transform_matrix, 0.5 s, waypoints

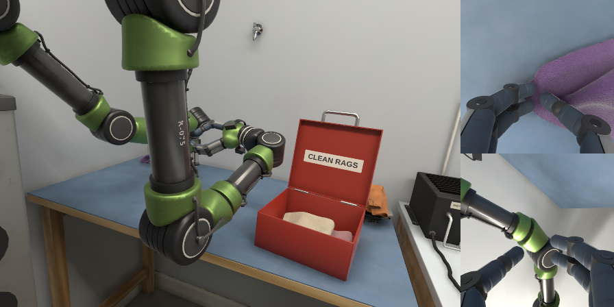R 462 -65 220, -14 96 -24, -71 -27 -65, 32, tips 0 -25 145, 12 24 147, -12 24 146. L 712 108 19, -1 -2 -100, 60 80 -2, 5, tips 0 12 145, 12 -11 146, -12 -10 146. Base. Camera -257 -481 397, 89 38 -25, 41 -91 7
right matrix: 0.689 -0.711 -0.142 0.462 -0.081 -0.270 0.959 -0.065 -0.721 -0.649 -0.243 0.220; gripper: 0.032; thumb: 0.000 -0.025 0.145; index: 0.012 0.024 0.147; middle: -0.012 0.024 0.146
left matrix: -0.800 0.600 -0.014 0.712 0.601 0.799 -0.021 0.108 -0.001 -0.025 -1.000 0.019; gripper: 0.005; thumb: 0.000 0.012 0.145; index: 0.012 -0.011 0.146; middle: -0.012 -0.010 0.146
base: 0.000 0.000 0.000

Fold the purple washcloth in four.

right matrix: 0.688 -0.711 -0.142 0.463 -0.081 -0.270 0.959 -0.065 -0.721 -0.649 -0.243 0.221
left matrix: -0.799 0.600 -0.023 0.709 0.601 0.799 -0.034 0.104 -0.002 -0.041 -0.999 0.037; gripper: 0.006; thumb: 0.000 0.012 0.146; index: 0.012 -0.012 0.146
base: 0.000 0.001 0.000
